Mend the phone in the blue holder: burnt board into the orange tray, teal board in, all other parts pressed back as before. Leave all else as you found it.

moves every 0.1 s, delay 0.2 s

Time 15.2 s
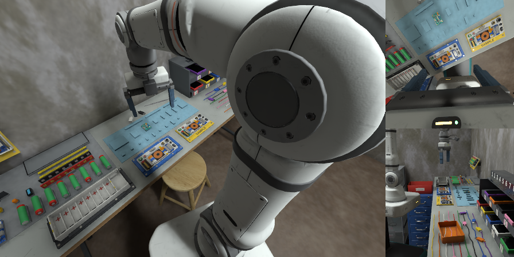C547 R470587351500600500592500539110e522515276

hold
R500500499500505500500
R500501498500512500500
R499503496500516500500
R499505494500517500500
R499507493500518500500
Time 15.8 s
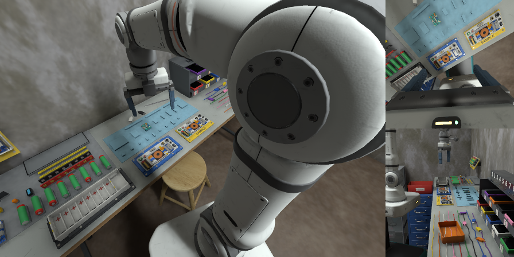C547 R470588350500600500596500528110e522515276

R499509493500518500500
R498512493500518500500
R498514493500517500500
R499515493500517500500
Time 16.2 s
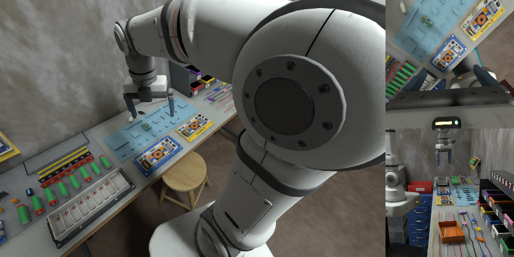C547 R469591348500600500600500502110e523515275

R499518493500518501500
R499520493500518501500
R499522493500518500500
R499524493500517500500
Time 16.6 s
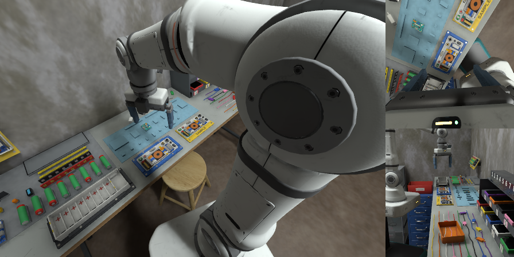C547 R469598345500600500597500476110e524515274

R498527493500517500500
R499529493500518500500
R499531495500518500500
R500533496500517500500
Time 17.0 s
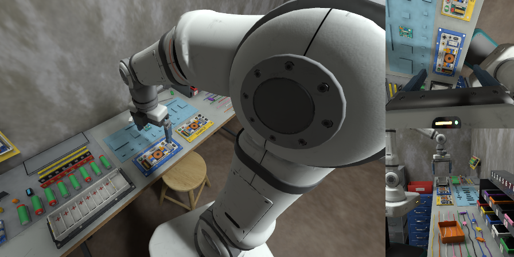C547 R468609342500600500588500452110e523515276

R500535498500517500500
R500526499500513501500
R500512499
R500502499500501500500
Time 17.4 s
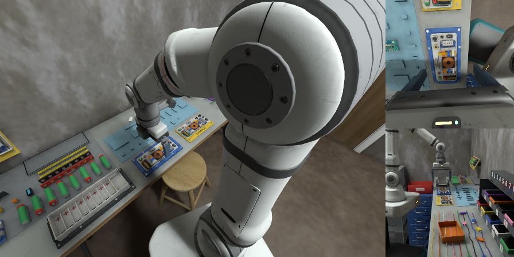C547 R468623340500600500573500431110e519515280

hold
R499500501500500500460
R498502499500500500460
R495507497500500500460
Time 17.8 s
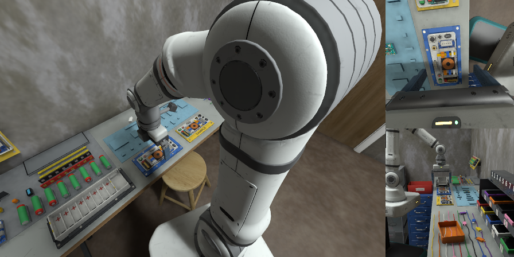C547 R468625340500600500571500429110e518515281

R493511496500499500460
R492512496500499500460
R493512496500499500460
R495512496500500500463
